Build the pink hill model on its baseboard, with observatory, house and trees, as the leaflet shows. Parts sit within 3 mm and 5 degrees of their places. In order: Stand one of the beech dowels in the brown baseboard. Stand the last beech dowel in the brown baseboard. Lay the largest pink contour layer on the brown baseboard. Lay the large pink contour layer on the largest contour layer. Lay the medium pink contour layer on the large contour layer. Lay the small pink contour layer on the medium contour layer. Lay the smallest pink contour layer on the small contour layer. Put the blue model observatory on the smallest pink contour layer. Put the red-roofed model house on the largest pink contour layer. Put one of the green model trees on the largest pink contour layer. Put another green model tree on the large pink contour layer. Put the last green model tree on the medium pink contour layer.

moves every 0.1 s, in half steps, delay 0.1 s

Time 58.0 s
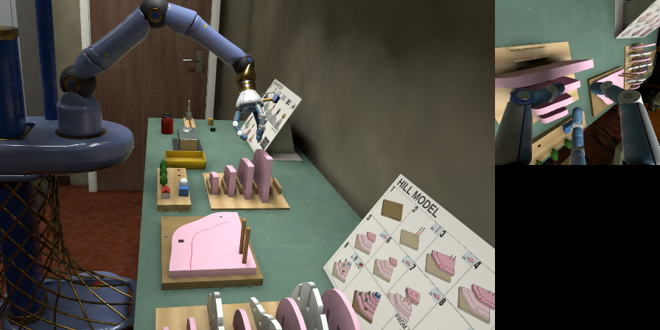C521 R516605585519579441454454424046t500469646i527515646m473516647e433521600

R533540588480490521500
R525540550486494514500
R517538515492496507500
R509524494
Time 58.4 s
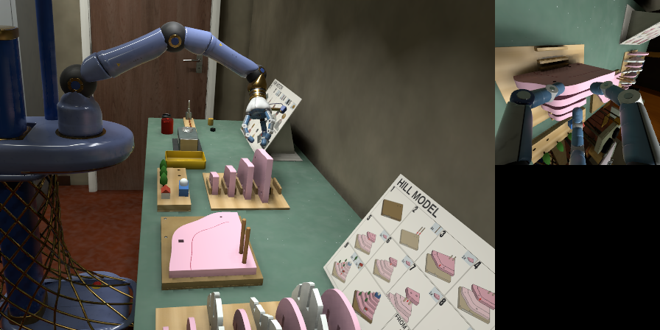C521 R521613597512574434464441427046t500469646i527515646m473516647e442537610

hold
hold
hold
hold
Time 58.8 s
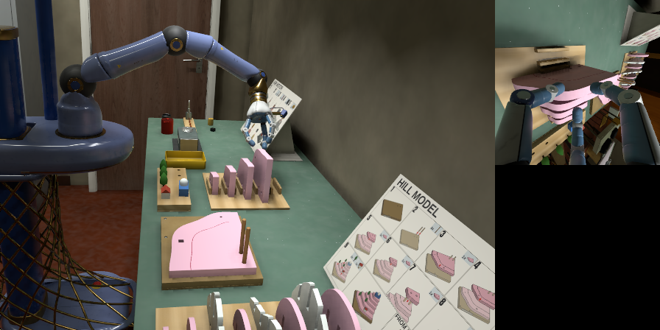C521 R522614596513574434465441427046t500469646i527515646m473516647e443538610

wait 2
R502512488
R504524477
R507534469
R507536469t500502500i498499500m503499500
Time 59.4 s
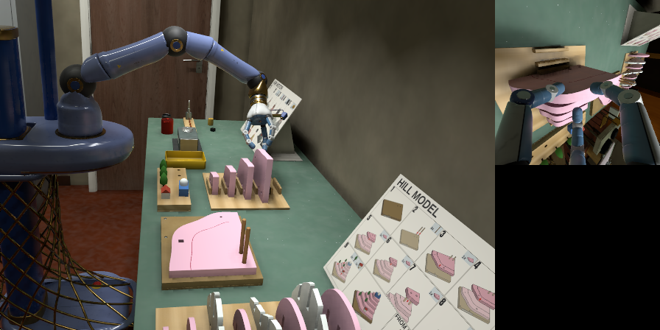C521 R522617593513574434464441427046t500469646i527515646m473516647e444539609

R508534471t500508500i493496500m507496500
R505526474t500512500i490494500m511494500
R502514484t500512500i490494500m510494500
Rt500502499i496498498m504497498
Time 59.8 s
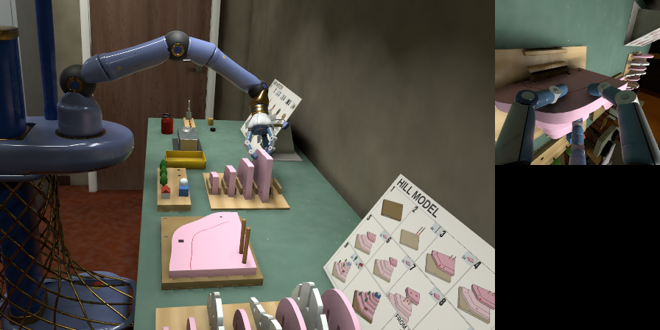C521 R524624587513574434464441427029t500478647i520511647m480512647e445542607

R500500500t500505497i492496496m509494495
Rt500509495i487494493m515490491
Rt500511495i486495493m516490491
Rt500511496i488497495m517489491
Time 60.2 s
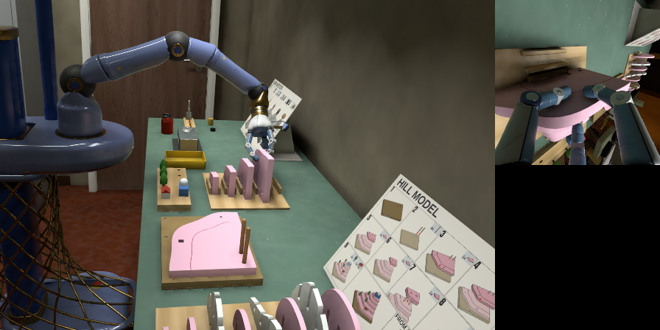C521 R524624587513574434465441427022t500481645i515506644m482511646e445542607

Ri490500497
Rt500509496m516489491
hold
Ri490501496m516488491
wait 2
R500476500i490503497
R499452496502500499500e492474486
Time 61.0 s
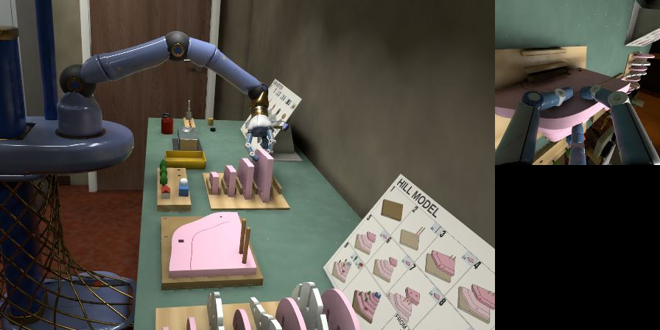C521 R524624587513574434465441427019t500483645i513505644m481511646e445541607

R495440476509502494500
R491442452514502486500
R488456427520504479500i490496494m518490491
R484474416525504477500
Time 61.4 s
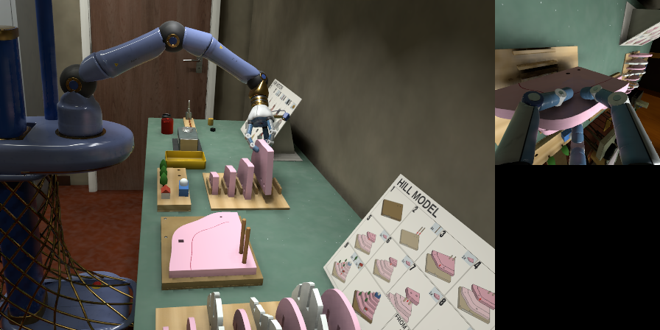C521 R523612581518577439460449424019t500484644i513506644m481511646e439528598

R483482410529504475500
R482484408528504474500i490500496m517489491
R481484411528506474500
R481484411528504474500i491502497m517487491e447460433
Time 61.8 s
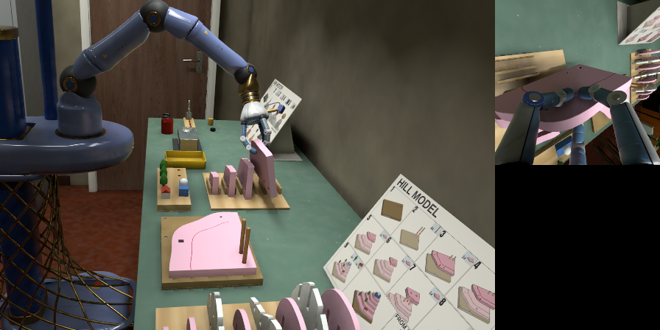C521 R519609562531583454450473418017t500485644i512502642m482512646e427515585

R480482407528504474500e446466431
R478484401526506472500e448472435
R475484400523506471500i490503497m516487491
R472486399520506470500
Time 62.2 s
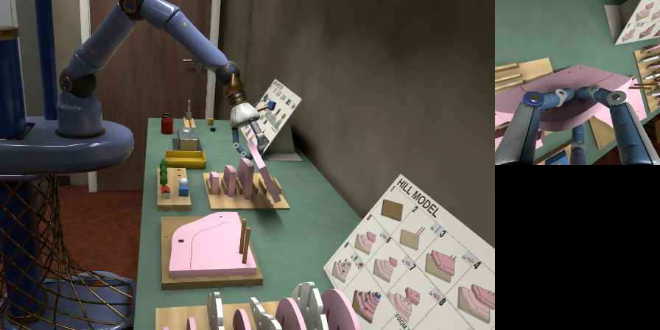C521 R515605543546582468443500418017t500485644i512502642m481512647e416509572

R466486395518508469500i490504497
R463488396515510468500
R461488397511510468500
R457488399507510469500i491505497m517487490
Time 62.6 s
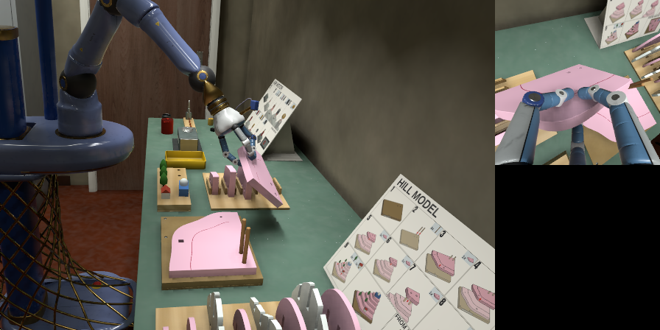C521 R508602521563573473441522422017t500485644i511503642m481511647e407507561

R453490400501512470500
R452492403499514470500e490502487
R451492405497516471500e497506486
R450492404494516470500i491506498m517486490
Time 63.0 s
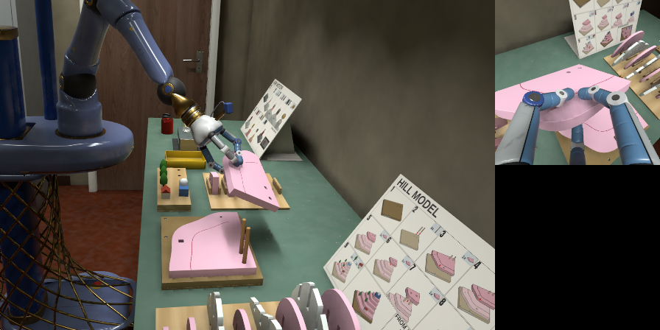C521 R499600501574558468441536428017t500486644i511503642m480511647e402508555

R450494404493516471500
R455498415494516474500
R467510440497512482500i493498496m519490491
R481520463497506488500
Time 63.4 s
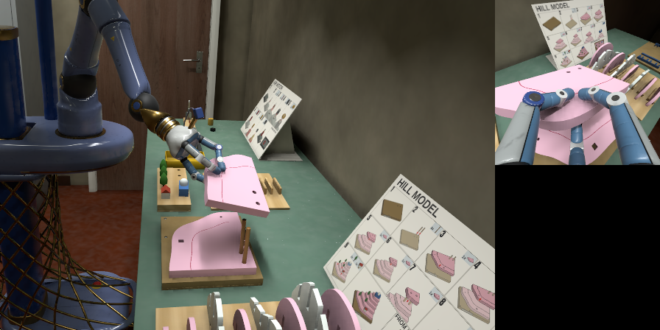C521 R488598482580542457440545433017t500486643i510504643m479510647e401512548

R491518484498502494500
hold
hold
Ri491502497m516488491
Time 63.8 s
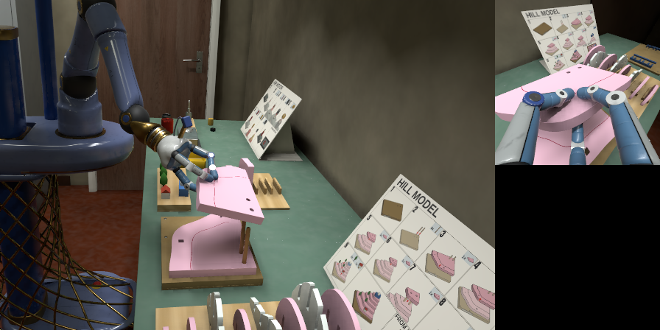C521 R487601479581538455441546434016t500486643i511501642m481512647e402514546

hold
hold
hold
hold
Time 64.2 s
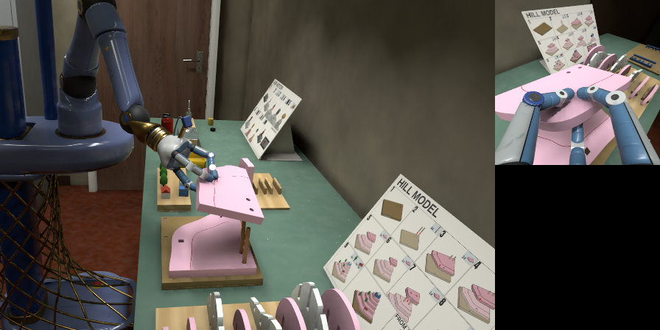C521 R487601479581539455441546434016t500486643i511501642m481512647e402514546

R502508499502502499500
R503518501506502498500i491503497m516487491
R503524503505502496500
R501522502505504496500
R501514502
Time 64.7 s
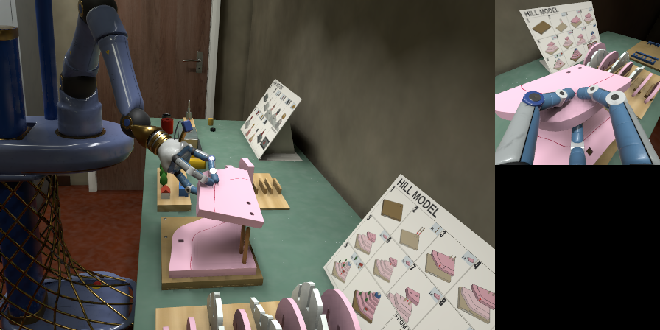C521 R487605479581538455441549436016t500486643i511502642m480511647e404516544

hold
hold
hold
Ri491504497m516486491
hold
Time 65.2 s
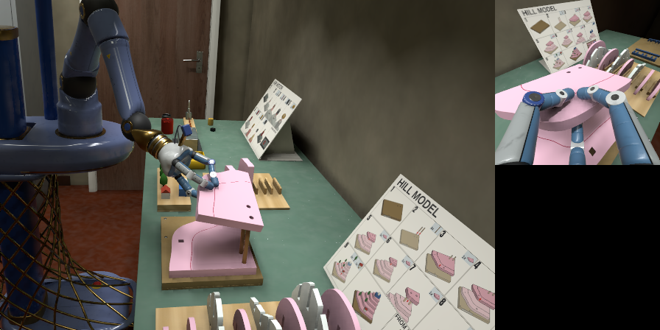C521 R487606479580538454440550437016t500486643i511502642m480511647e404517544

hold
R500504500
R500508500
R500510500i493500497m519491491
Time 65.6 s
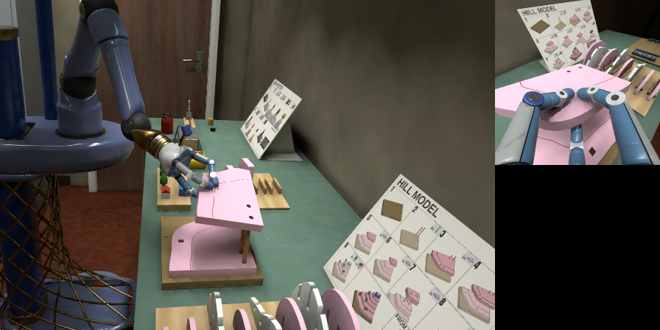C521 R487607479580538454440550437016t500486643i510502642m479510647e404517544

R500510500
R500510500
R500510500t500505498m518489491
R496512501498498494500m517488491
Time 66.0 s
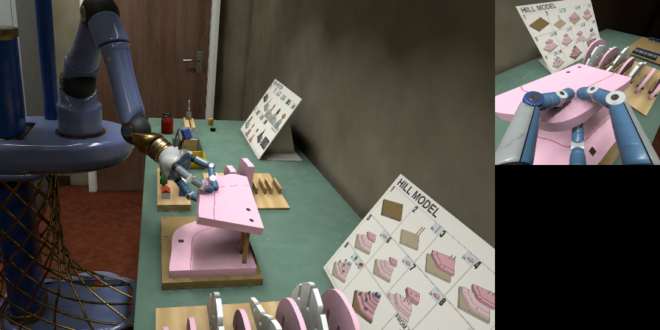C521 R487609479580538454440550437016t500486643i511501642m481512647e405519543

R492516501496498489500i491501497
R492520501494500485500i491502497m516487491
R493522503491500484500
R493526503491500484500
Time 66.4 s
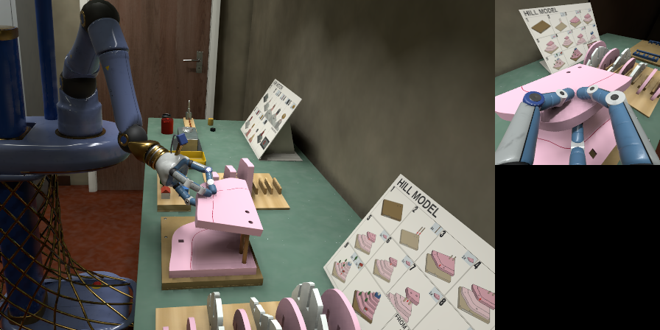C521 R486612479583530454445552435016t500486644i511501642m480511647e407524539

R492528501491500484500
R496528501494500485500
R499526503496502489500
R499524503497502493500
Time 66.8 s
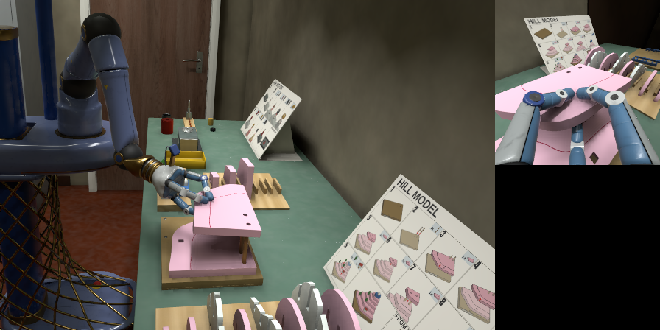C521 R485617480586519452450554432016t500486644i511501642m480511647e409532534

R501520502496502495500
R501510502
R501504502499502498500i491504497m516487491
hold
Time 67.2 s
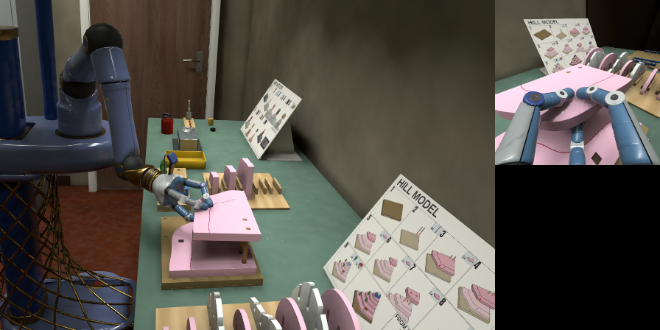C521 R485621480586515451451554432016t500486644i510501642m480511647e410535532

hold
hold
R499516498503500501500t500511494i485499492m524483485
R499534496505500502500t500515491i481497488m528481480e511522496
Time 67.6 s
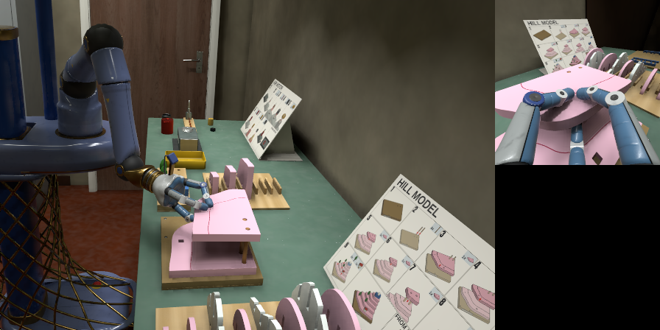C521 R485621480585515450451554432016t500486644i510501642m480510647e410536532

R500542496i480497488m529481480
R502538499t500510494i486499492m523485486
R498524501t500503499i496501499m508494497
R498510501t500498501i502503502m499499500
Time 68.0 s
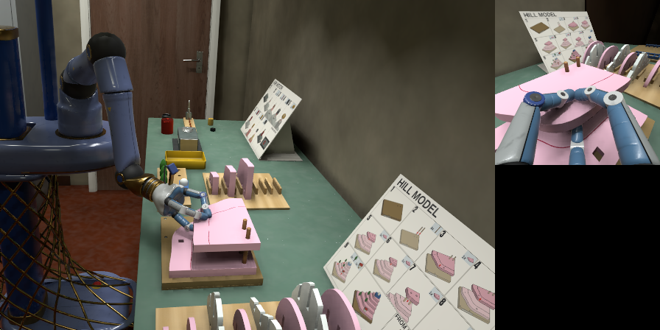C521 R485629479585517451450555433013t500488642i508498640m480511647e413542530

Rt500497501i503503502m499499500
Rt500497500i504503501m499499499
Rt500497500m499500499
Rt500493501i508507502m496502500
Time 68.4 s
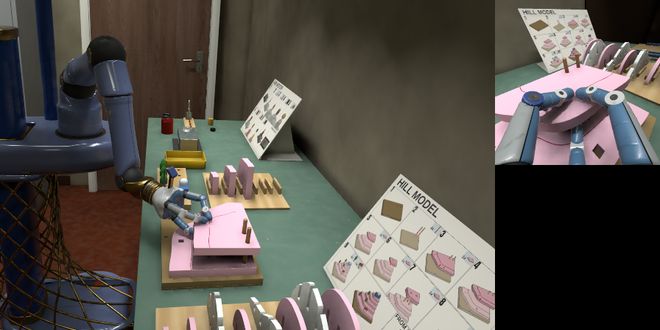C521 R485630480585517451450555433019t500484643i511501642m477512647e413542530

Rt500486502i516513503m491506499
Rt500481503i519515504m488508499
Rt500482502i517513503m489508499
Ri511509502m493505500
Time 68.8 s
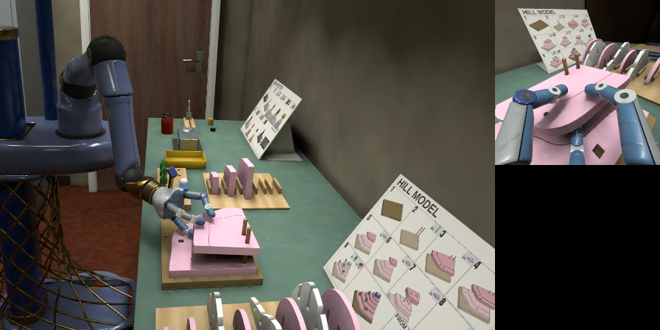C521 R485630479585517451450555433050t500468646i527514645m468517647e413542530

Rt500494500i506505501m494504500
Rm495504500
Rt500499500m495504500
Rm495504500
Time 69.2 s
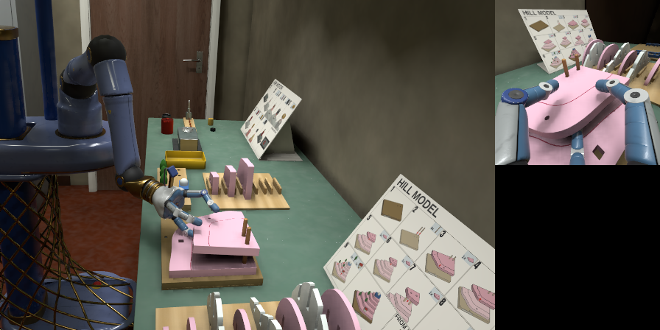C521 R485629479585517451450555433065t500459646i535520647m465520647e413542530

R500502500501500502500
R499504498502500506500m495503499
R501504497504500509500
R501504497506500510500
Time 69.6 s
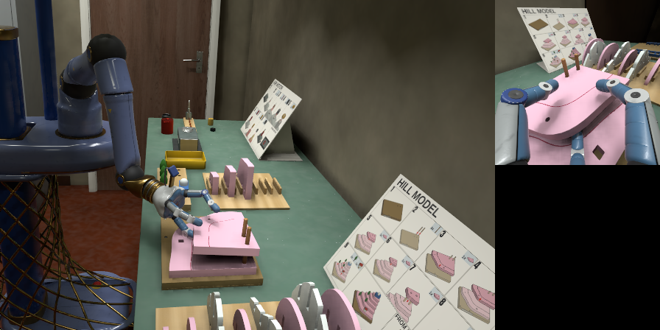C521 R485629479585520451449555434067t500459646i535520647m463521647e412540531

R503504497508500514500
R503504497509500516500m495504500
R503502497509500518500m495504501
R502502499509500518500
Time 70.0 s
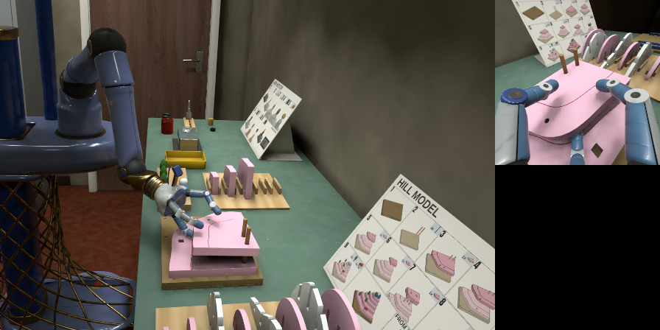C521 R486630478582531452443553437066t500459646i535520647m464520646e412536533

R490502506m495504501
R473502513
R462500518
R461496520501500502500
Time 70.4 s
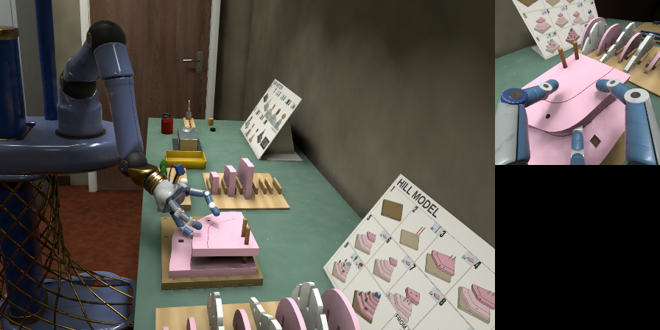C521 R482631480580538453440552439067t500459646i535520647m463521647e410532535

R466474518502500506500
R472446516504502511500
R485416510505502517500m502499500
R499398507507502523500m504497500
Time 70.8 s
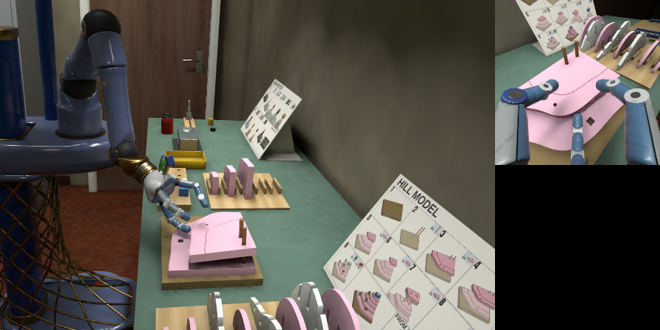C521 R476624484577544454436550441070t500459646i535520647m459524647e405520542

R508394503508502525500m505497500
R509400501508502525500
R508420499506502519500
R506440498504502516500
